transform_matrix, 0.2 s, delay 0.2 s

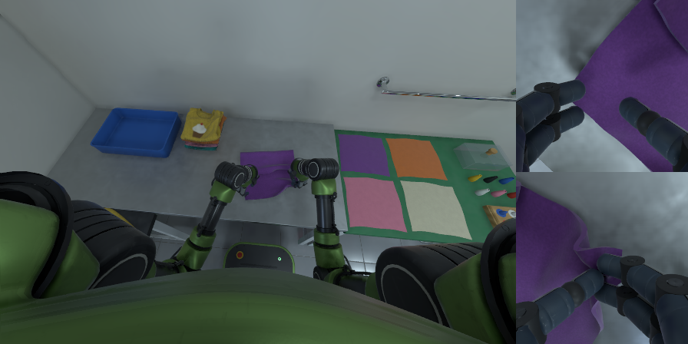R 441 -130 60, 0 0 -100, -76 -65 0, 0, tips 0 -8 144, 12 5 147, -12 0 144. L 397 73 57, 0 0 -100, 79 -62 0, 26, tips 0 22 146, 12 -21 147, -12 -21 147. Base. Head 5 62. Camera 96 6 784, 47 4 -88, 9 -100 0
right matrix: 0.648 -0.762 -0.003 0.441 -0.762 -0.648 0.002 -0.130 -0.003 0.001 -1.000 0.060; gripper: 0.000; thumb: 0.000 -0.008 0.144; index: 0.012 0.005 0.147; middle: -0.012 0.000 0.144
left matrix: 0.615 0.788 -0.001 0.397 0.788 -0.615 0.003 0.073 0.002 -0.003 -1.000 0.057; gripper: 0.026; thumb: 0.000 0.022 0.146; index: 0.012 -0.021 0.147; middle: -0.012 -0.021 0.147
base: 0.000 0.000 0.000
head: 0.089 1.083

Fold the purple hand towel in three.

right thumb: 0.000 0.005 0.137; index: 0.012 -0.008 0.141; middle: -0.012 -0.008 0.141
left matrix: 0.636 0.772 -0.002 0.393 0.772 -0.636 0.003 0.062 0.001 -0.004 -1.000 0.040; gripper: 0.027; thumb: 0.000 0.023 0.145
